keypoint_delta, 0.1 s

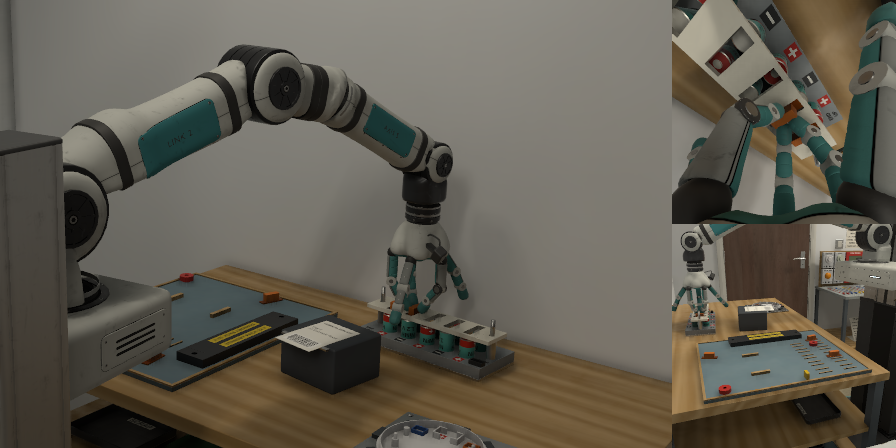R 161 565 1625, -1 100 1, -75 -1 66, 10, tips 0 -13 147, 104 -34 137, 8 11 147, -8 11 147, -97 -32 141. Base. Camera 644, 1 26 97, 100 -4 0

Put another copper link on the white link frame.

R500500500491500508507500494t500507496i500500500m498495497r501496498l500500500 B500500500
